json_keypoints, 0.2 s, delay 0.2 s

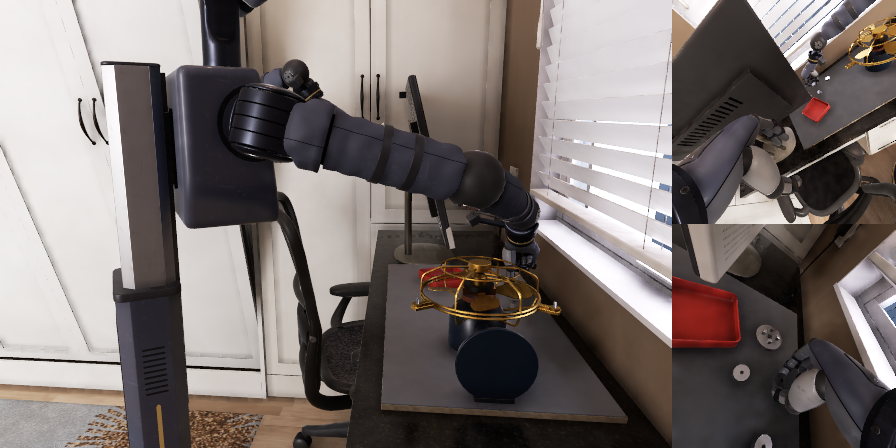R 717 -122 45, -1 0 -100, 75 66 -1, 9, tips 16 31 124, 15 64 125, 7 45 63, -10 43 56, -22 42 51. L 422 240 360, -1 1 -100, -87 50 1, 56, tips 15 -11 124, 23 -83 125, 7 -82 125, -10 -40 66, -21 -39 60. Base. Camera -117 -932 454, 41 89 -23, 91 -42 -2
{"right": {"points": [718.2, -121.9, 165.4, 706.3, -131.2, 45.5, 727.8, -112.5, 45.3], "thumb": [16.1, 30.9, 123.8], "index": [15.2, 63.8, 124.7], "middle": [6.5, 45.1, 62.9], "ring": [-9.9, 43.0, 55.7], "little": [-21.8, 41.7, 51.1]}, "left": {"points": [422.4, 238.9, 479.7, 388.6, 259.0, 360.2, 454.6, 221.2, 359.3], "thumb": [15.3, -11.4, 124.3], "index": [23.4, -82.5, 125.4], "middle": [6.8, -82.4, 125.0], "ring": [-9.7, -40.2, 66.1], "little": [-21.2, -39.2, 59.7]}, "base": [0.0, 0.0, 0.000]}

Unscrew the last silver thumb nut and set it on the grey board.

{"right": {"points": [718.4, -125.0, 146.2, 710.2, -131.6, 26.2, 725.4, -118.6, 26.1], "thumb": [16.7, 43.6, 120.0], "index": [17.1, 51.4, 120.9], "middle": [6.5, 44.3, 62.6], "ring": [-10.0, 43.2, 55.3], "little": [-21.2, 40.9, 51.9]}, "left": {"points": [422.3, 238.4, 479.8, 388.3, 258.6, 360.2, 454.6, 220.6, 359.3], "thumb": [15.5, -11.8, 124.3], "index": [23.4, -82.7, 125.4], "middle": [6.8, -82.6, 125.1], "ring": [-9.7, -40.2, 66.7], "little": [-20.6, -38.8, 59.9]}}
